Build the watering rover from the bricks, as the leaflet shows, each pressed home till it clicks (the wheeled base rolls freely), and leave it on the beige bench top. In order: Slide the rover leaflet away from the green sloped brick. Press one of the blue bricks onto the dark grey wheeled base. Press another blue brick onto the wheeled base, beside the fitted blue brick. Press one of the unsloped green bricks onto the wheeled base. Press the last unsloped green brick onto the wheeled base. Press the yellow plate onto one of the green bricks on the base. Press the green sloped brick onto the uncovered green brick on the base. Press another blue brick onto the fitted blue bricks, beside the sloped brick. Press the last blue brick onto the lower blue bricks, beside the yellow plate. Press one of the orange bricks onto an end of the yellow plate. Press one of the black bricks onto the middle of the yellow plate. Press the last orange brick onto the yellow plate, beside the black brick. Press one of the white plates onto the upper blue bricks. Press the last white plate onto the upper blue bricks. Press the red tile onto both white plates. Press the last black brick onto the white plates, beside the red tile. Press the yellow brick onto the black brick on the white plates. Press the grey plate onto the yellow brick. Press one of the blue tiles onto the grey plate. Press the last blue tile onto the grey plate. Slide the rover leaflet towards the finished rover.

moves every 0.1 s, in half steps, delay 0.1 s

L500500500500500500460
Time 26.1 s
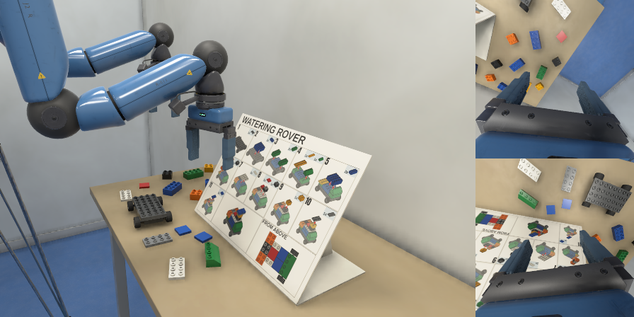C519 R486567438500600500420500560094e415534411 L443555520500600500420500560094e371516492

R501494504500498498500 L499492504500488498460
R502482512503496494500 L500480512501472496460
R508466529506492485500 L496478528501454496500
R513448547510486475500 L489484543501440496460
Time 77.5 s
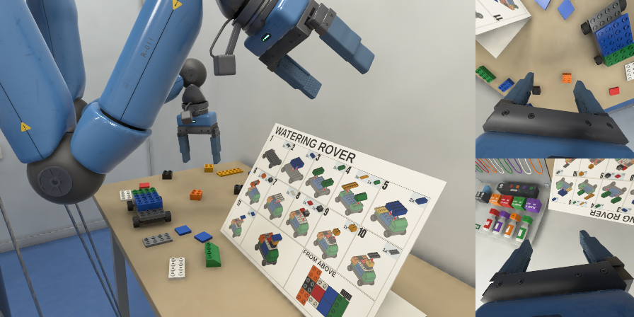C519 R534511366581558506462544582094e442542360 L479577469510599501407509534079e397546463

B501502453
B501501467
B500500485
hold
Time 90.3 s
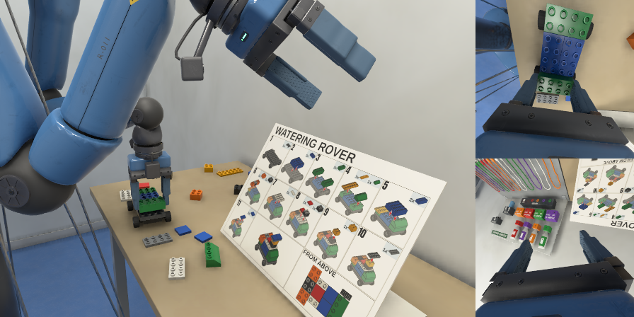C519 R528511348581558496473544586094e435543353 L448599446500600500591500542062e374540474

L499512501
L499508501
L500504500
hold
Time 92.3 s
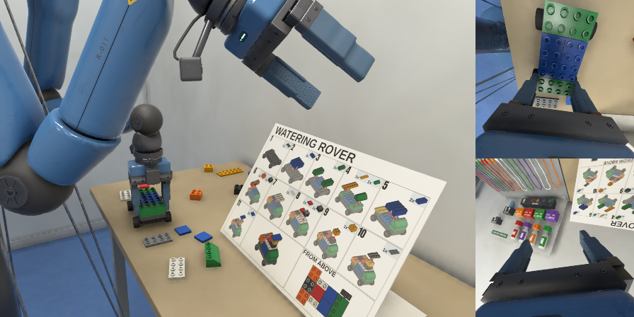C519 R528511348581558496473544586094e435543353 L448602446500600500591500542062e373540474

hold
hold
L500496500
L500486500
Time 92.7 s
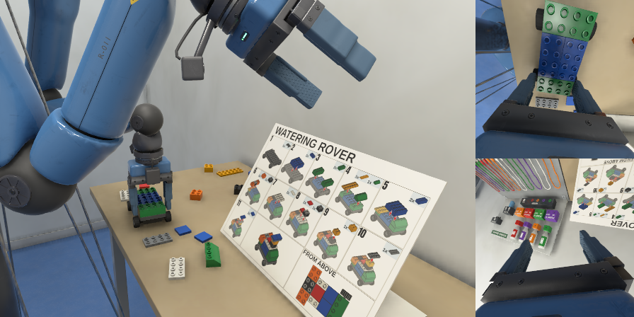C519 R528511348581558496473544586094e435543353 L448602446500600500591500542072e373540474

L500472503500500500475
L507466516500492500500
L515468530500484500500
L526478552500472500500
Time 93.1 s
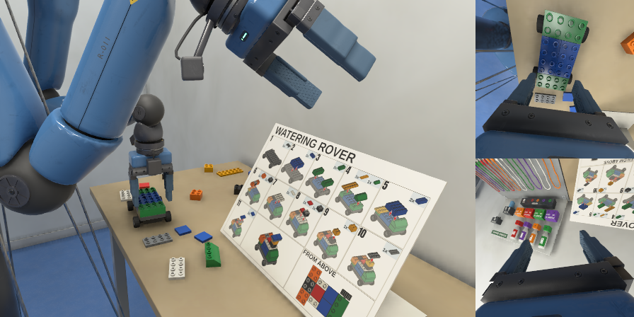C519 R528511348581558496473544586094e435543353 L449596448500600500589500545072e373540473

L537490572500462500500
L545498589500452500500
L554500602501444499500
L557502611503442500500
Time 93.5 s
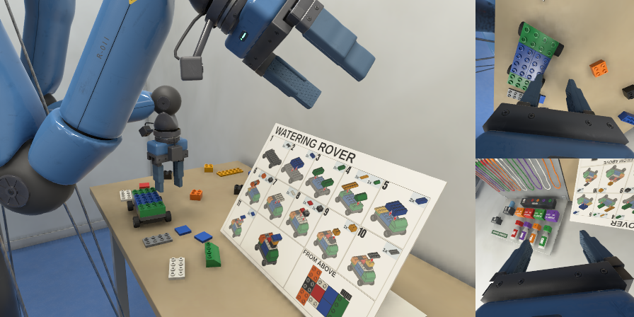C519 R528511348581558496473544586094e435543353 L458594465500600499570501571047e377542461

L557502611501442501500
L557500611501440501500
L556500612503440500500
L556500612501440499500
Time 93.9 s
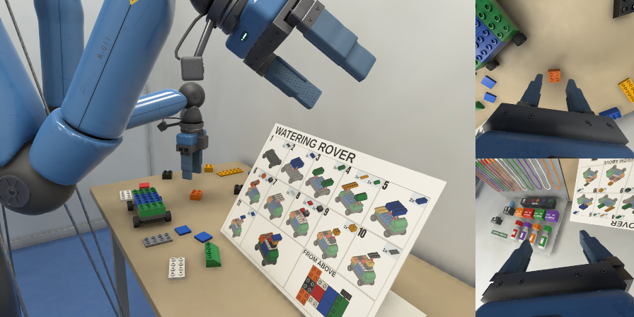C519 R528511348581558496473544586094e435543353 L471594490500600499532501595047e396546458

L557500611501440499500
L557500611503442500500
L557498611503442500500
L554498602500444500500
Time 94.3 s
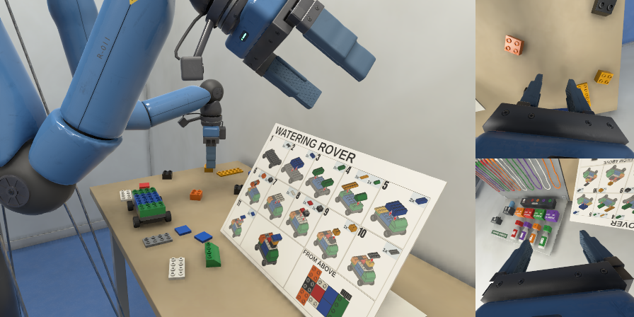C519 R528511348581558496473544586094e435543353 L483594515500600500487500599047e415546468

L549500594500450500500
L540500578501458499500
L532502561501466499500
L523516542503476500500
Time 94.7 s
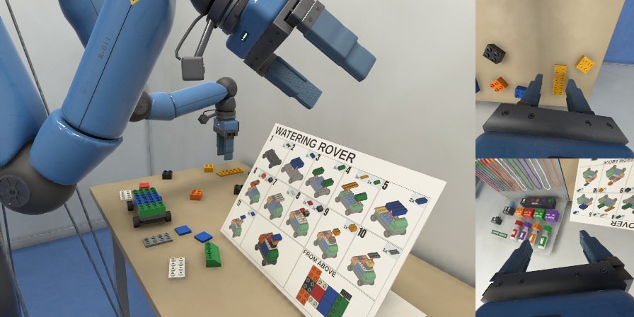C519 R528511349581558496473544586094e435543353 L493594534500600499453501588047e430541482

L515526527503486500500
L507526513500494500500
L501518504
L500508500
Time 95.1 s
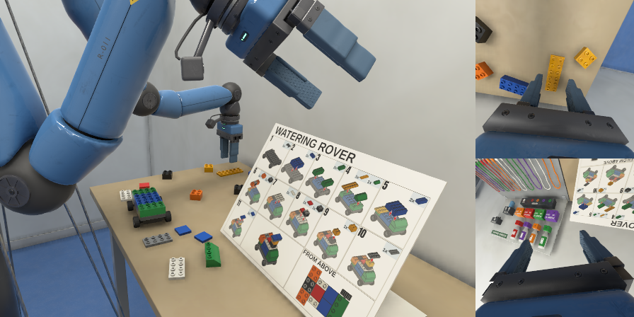C519 R528511348581558496473544586094e435543353 L495599540500600500444500583047e435538487

hold
hold
hold
L506528500
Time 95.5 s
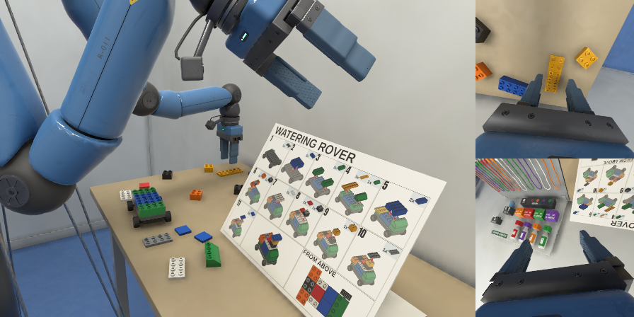C519 R528511348581558496473544586094e435543353 L495600539500600500445500583047e435538487

L508554500501502499500
L506548500
L501528501
L500512500
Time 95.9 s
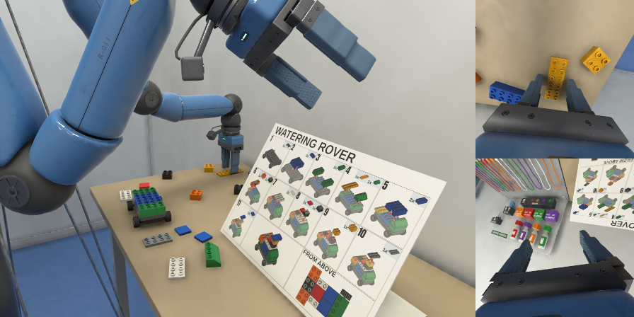C519 R528511348581558496473544586094e435543353 L497609540500600500445500584047e436537488

hold
hold
L500498500500500500460
L500500500500500500460
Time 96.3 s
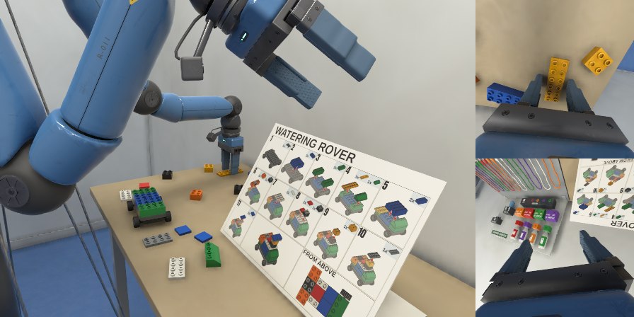C519 R528511348581558496473544586094e435543353 L497610539501600500445500584047e436537488

L500500500500500500460
L500500500500500500460
L500498500500500500471
hold
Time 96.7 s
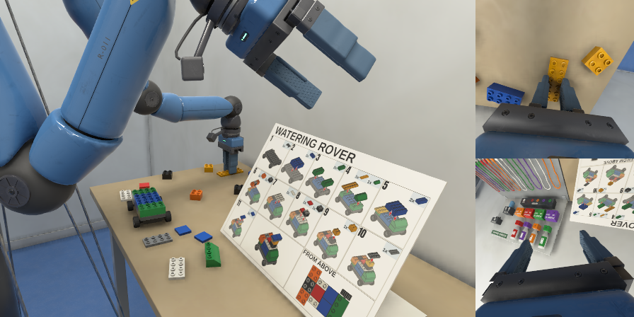C519 R528511348581558496473544586094e435543353 L497610539500600500445500584025e436537488

hold
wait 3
L497486497
L495470491
L487450474500502500500
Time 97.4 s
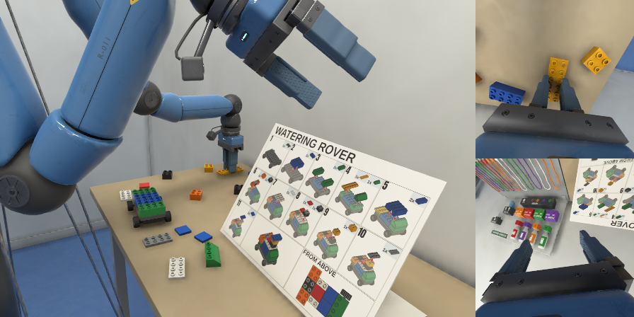C519 R528511348581558496473544586094e435543353 L496608539501600501445500584025e436537488

L476434454
L464438432499504501500
L455452414499504501500
L448470401499504501500
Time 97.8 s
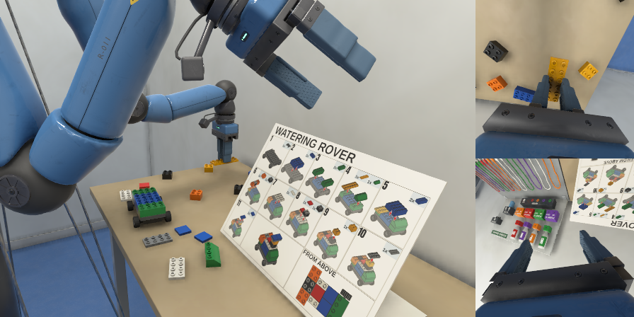C519 R528511348581558496473544586094e435543353 L490595527501600501447500585025e428542480

L446486395499506501500
L443496392
L443500392499504501500
L443502392499506501500
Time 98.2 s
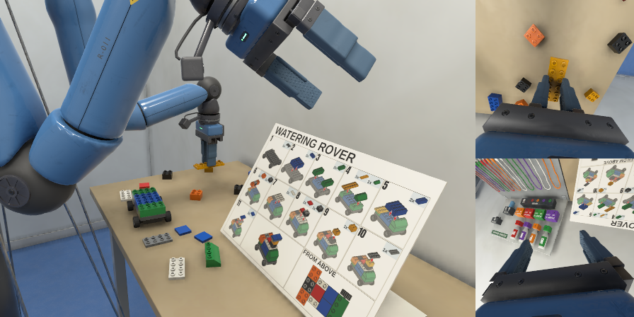C519 R528511348581558496473544586094e435543353 L478592504500600501450500587025e412546466

L443502392499506501500
L444502393497504500500
L444502393497504500500
L443500392500506500500
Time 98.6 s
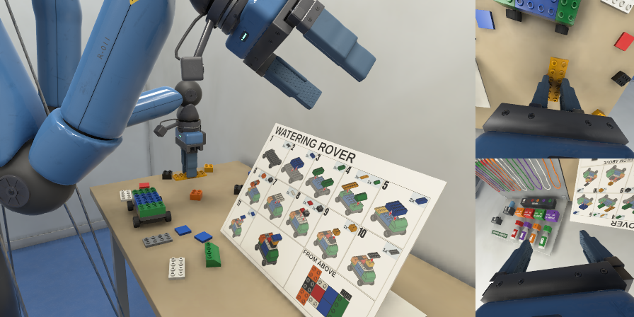C519 R528511348581558496473544586094e435543353 L466592480500600500453500588025e393546457

L444500393500506500500
L448502401497504500500
L452502411497504500500
L462502426
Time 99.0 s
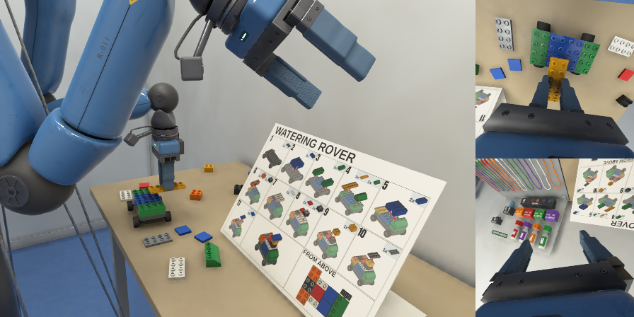C519 R528511348581558496473544586094e435543353 L454592458500600501457499590025e376542463

L472502441499502501500
L480502458499502501500
L485502473
L492508486
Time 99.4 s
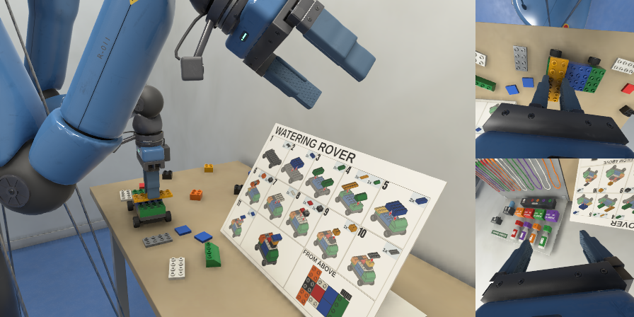C519 R528511348581558496473544586094e435543353 L448592447500600501458499591025e373540473

L499512496
hold
hold
L500500500
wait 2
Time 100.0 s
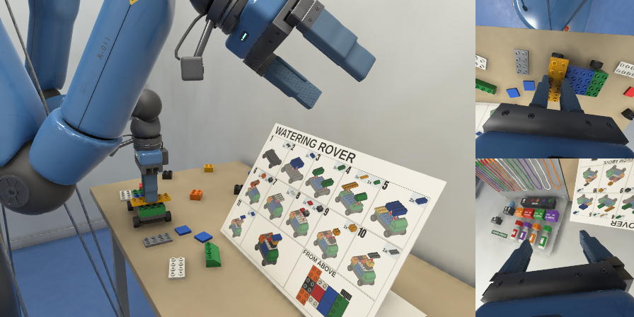C519 R528511348581558496473544586094e435543353 L448594445500600500458500591025e374540474

L500504500
L501508501
L501508501499502499500
L501508501
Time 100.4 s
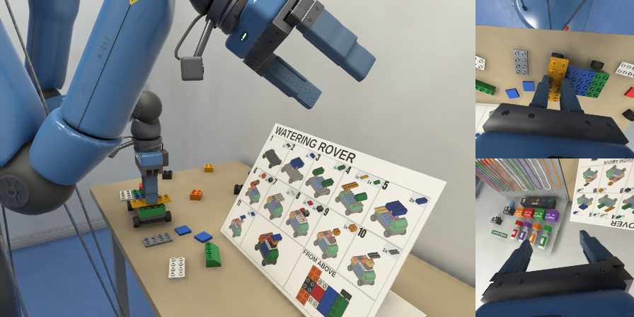C519 R528511348581558496473544586094e435543353 L448595446500600500458500591025e374540474

L500508500500500500500
hold
L500502500
hold
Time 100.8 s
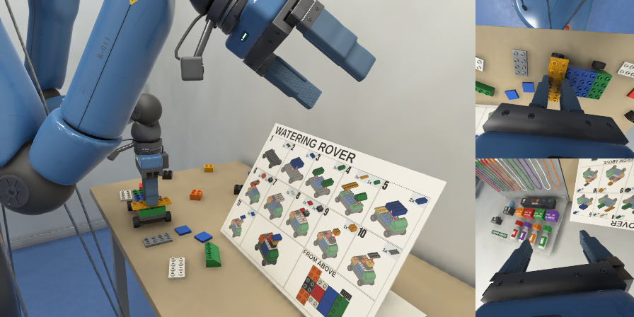C519 R528511348581558496473544586094e435543353 L448596446500600500459500591025e373540474

hold
L500506500
L500514500
L499520501
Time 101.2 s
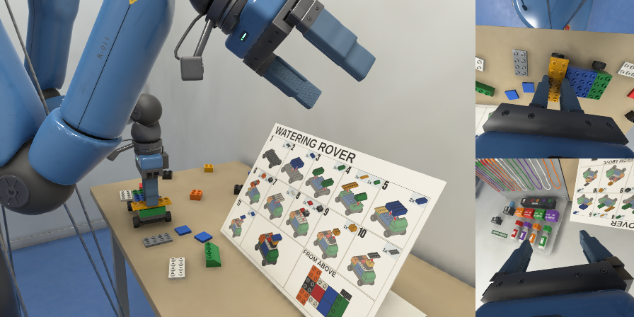C519 R528511348581558496473544586094e435543353 L448597445501600500459500591025e373540474

L499524501
L499524501
L500526503
L498526504
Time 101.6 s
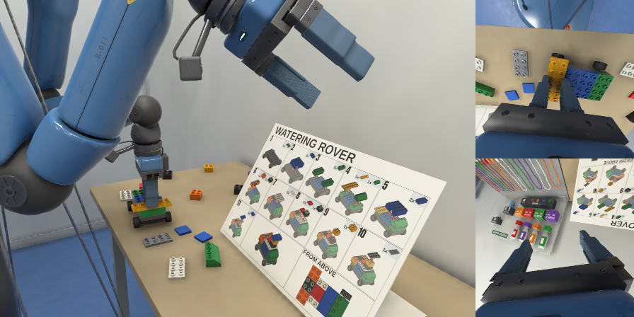C519 R528511348581558496473544586094e435542353 L448597445501600500459501591025e373540474

hold
hold
hold
hold
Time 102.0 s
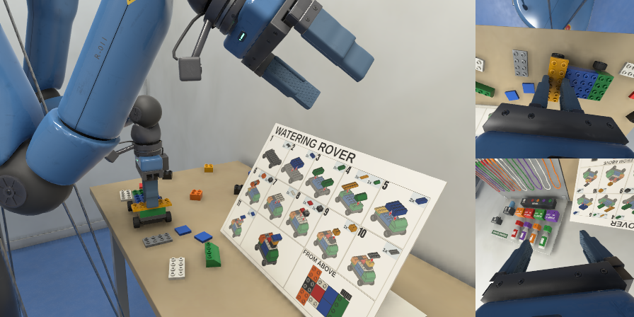C519 R528511348581558496473544586094e435543353 L448597445501600500459501591025e373540474

L498512504
L498500504501500501510
L499498501501500501508
L500498500500500500500
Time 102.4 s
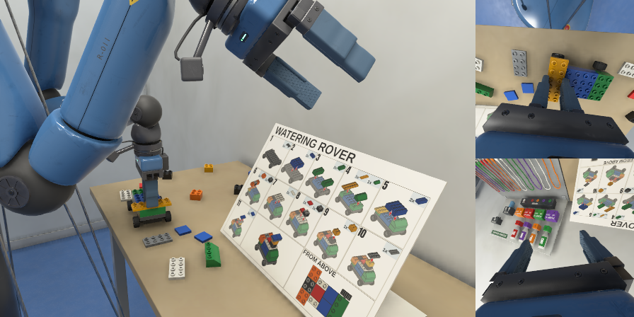C519 R528511348581558496473544586094e435543353 L448597446500600500459500591025e373540474

hold
hold
hold
L500498500500500500540
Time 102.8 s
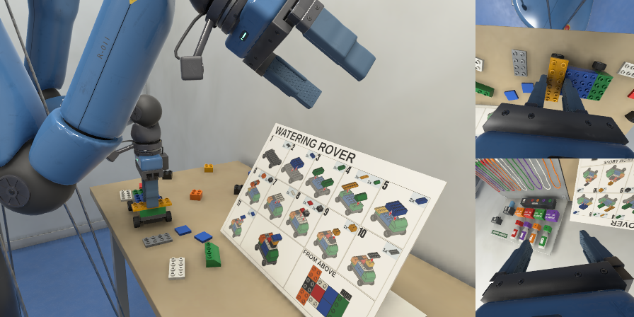C519 R528511348581558496473544586094e435543353 L448597446501600500459500591033e373540474

L504488496500500500540
L510478490500502500540
L526478478500506500539
L544484462500510500500
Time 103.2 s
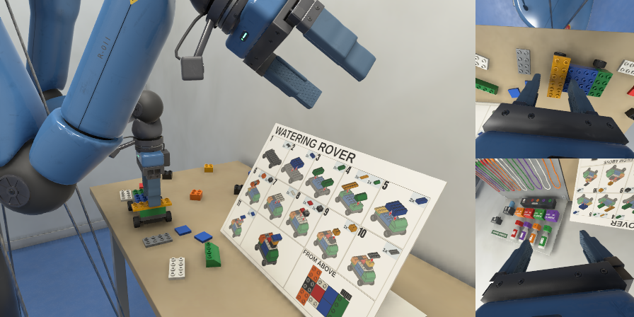C519 R528511348581558496473544586094e435543353 L450594444501600500460500592062e375540474

L561492446500514500500
L576498432500516500500
L586500425499518501500
L588500424499518501500
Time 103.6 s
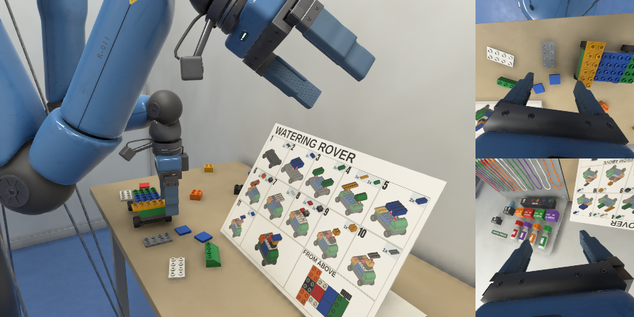C519 R528511348581558496473544586094e435543353 L465592431501600500470500595080e391545469

L580498428500516500500
L572498433500516500500
L561504446499514499500
L548512458499510499500
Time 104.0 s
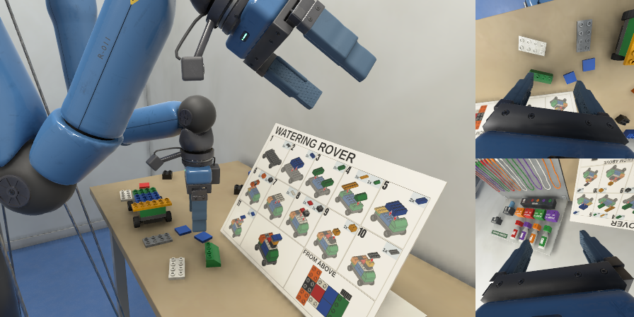C519 R528511348581558496473544586094e435543353 L482593415500600500483500598080e413546457

L532524473500506500500
L519532482499504499500
L509528492499502499500
L503518497
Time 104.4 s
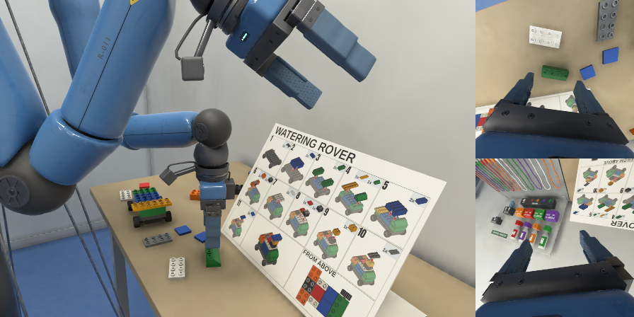C519 R528511348581558496473544586094e435543353 L489598410500600500487500599080e421545452

L500510500
hold
hold
hold
L500530503
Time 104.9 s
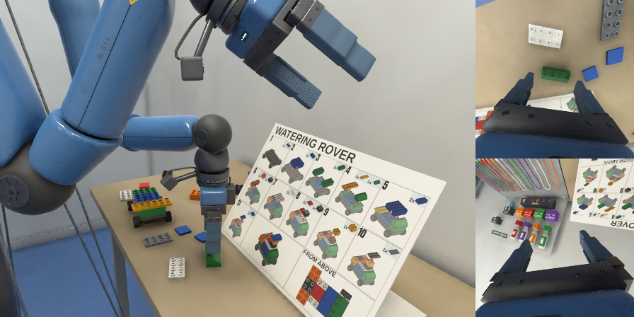C519 R528511348581558496473544586094e435543353 L489600410500600500487500599080e421545452

L500558503
L500548503
L500522500
L500508500
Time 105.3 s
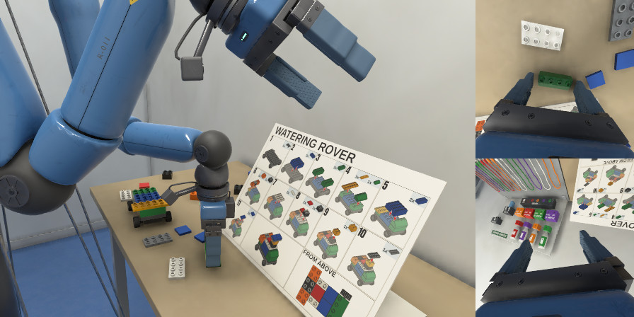C519 R528511348581558496473544586094e435543353 L489609410500600500487500599080e421545452

hold
hold
L500498500500500500460
L500500500500500500460
L500500500500500500460
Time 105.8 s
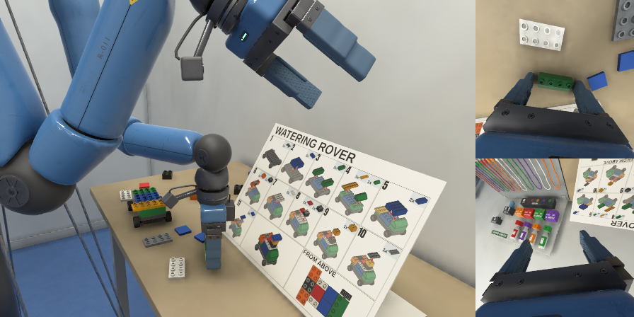C519 R528511348581558496473544586094e435543353 L489610410500600500487500599080e421545452

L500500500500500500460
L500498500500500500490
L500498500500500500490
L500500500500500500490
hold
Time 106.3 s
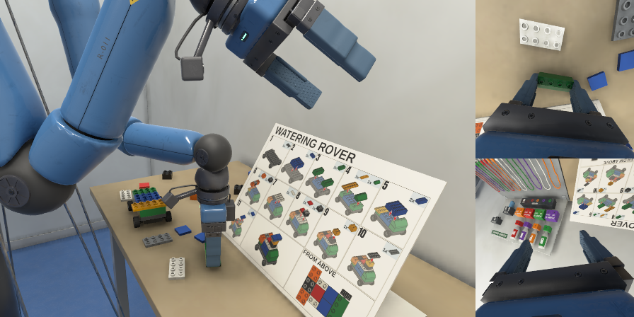C519 R528511348581558496473544586094e435543353 L489610410500600500487500599062e421545452

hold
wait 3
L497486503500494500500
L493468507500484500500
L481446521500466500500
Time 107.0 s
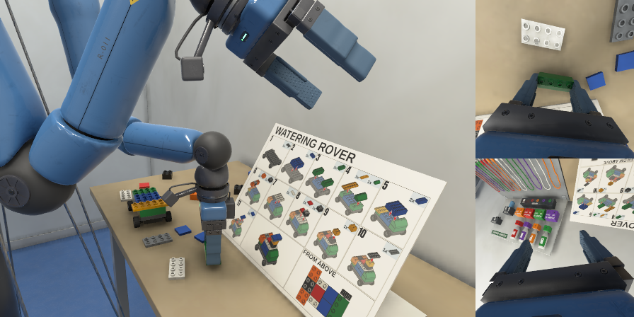C519 R528511348581558496473544586094e435543353 L489608410500600500484500599062e421545452

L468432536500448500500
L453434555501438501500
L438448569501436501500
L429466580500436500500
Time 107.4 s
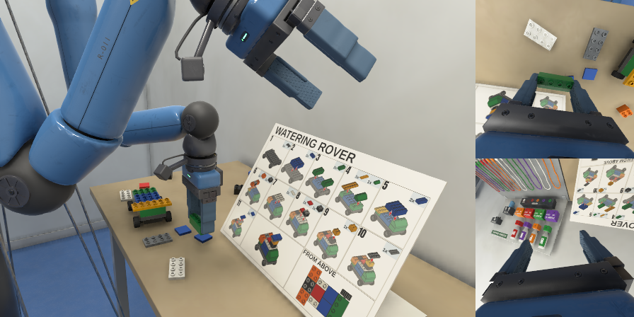C519 R528511348581558496473544586094e435543353 L480594420500600500446500584063e413546458

L423482585500436500500
L421494588501434501500
L422500589501436501500
L423500588501436501500
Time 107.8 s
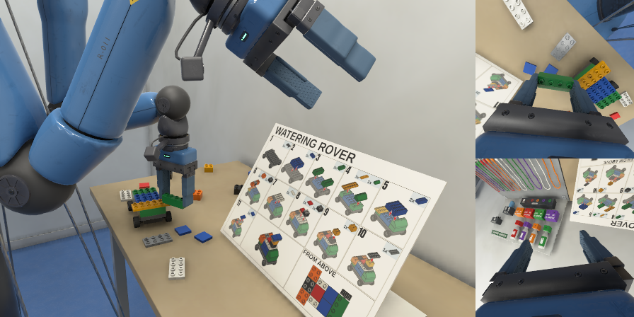C519 R528511348581558496473544586094e435543353 L463590439500600500412500548062e393546467

L423500585501436501500
L428502578501436501500
L435502571503436500500
L448500559501438499500
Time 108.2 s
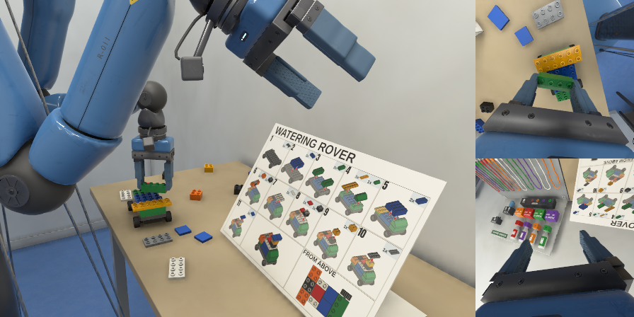C519 R528511348581558496473544586094e435543353 L447591457500600499400500501062e370540467

L459500547500442500500
L472502532501456501500
L484502521503472500500
L491508511501486501500
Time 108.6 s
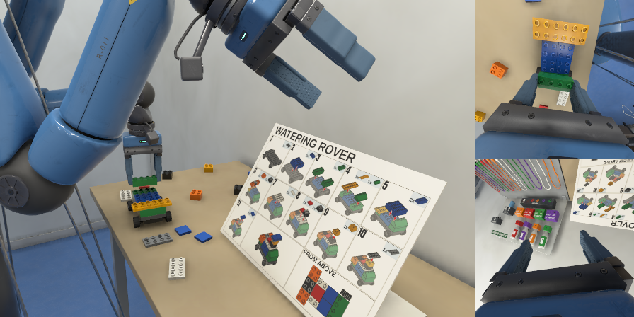C519 R528511348581558496473544586094e435543353 L439591466500600500407500463062e360534457

L497512503500496500500
hold
L500502500500500500500
hold
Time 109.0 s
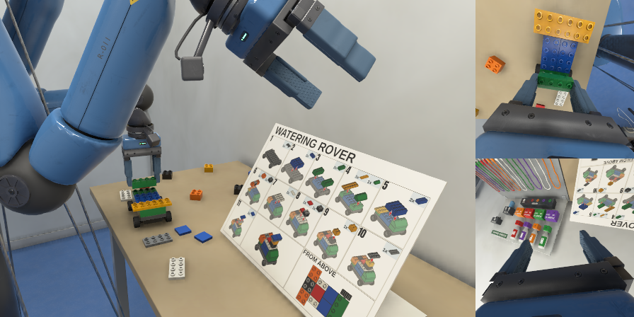C519 R528511348581558496473544586094e435543353 L438592467500600500409500459062e359534455

hold
L503508503
L503518506
L501516504
L500510500
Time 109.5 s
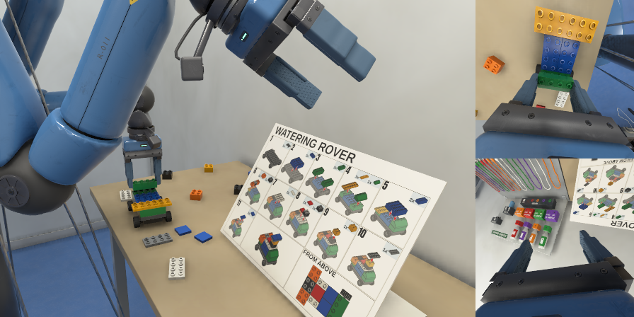C519 R528511348581558496473544586094e435543353 L439595467500600500409500459062e360534454

L500506500
L500506500
hold
hold
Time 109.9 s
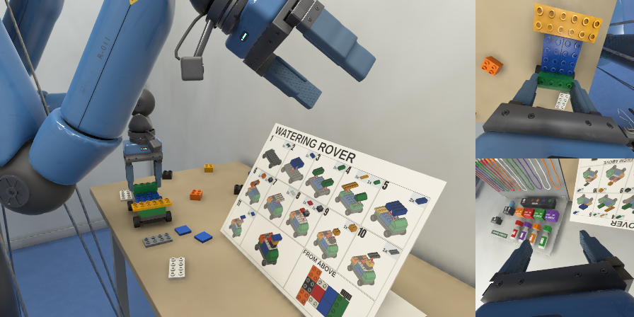C519 R528511348581558496473544586094e435543353 L439596468500600500409500459062e360534454

hold
L499498501
L499496501
L499496499500500497500
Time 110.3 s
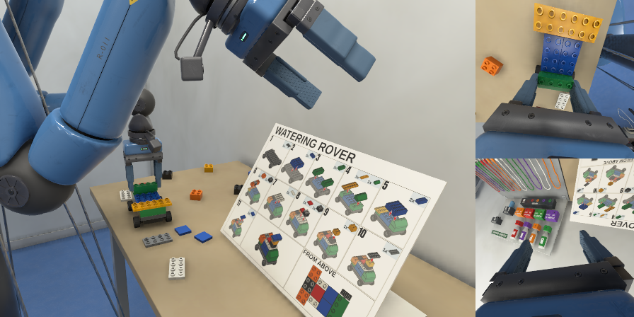C519 R528511348581558496473544586094e435543353 L439596468500600500409500459062e360534454

hold
L499500499
L500502500
L500504500
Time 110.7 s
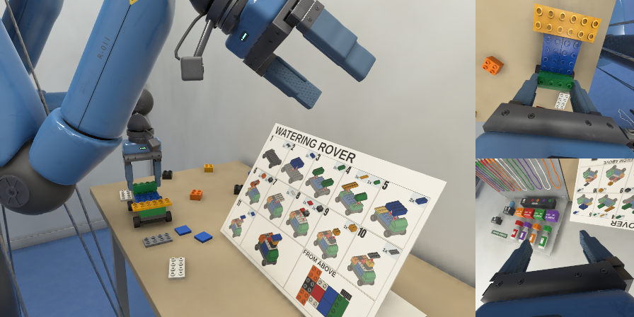C519 R528511348581558496473544586094e435543353 L439596467501600500409501459062e359534454

L501504501
hold
hold
L500498500
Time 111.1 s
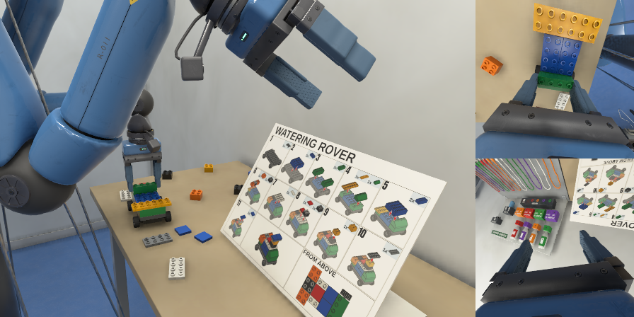C519 R528511348581558496473544586094e435543353 L439596467501600500409501459062e359534454

L500496500
L501496499
L501498499501500501500
hold
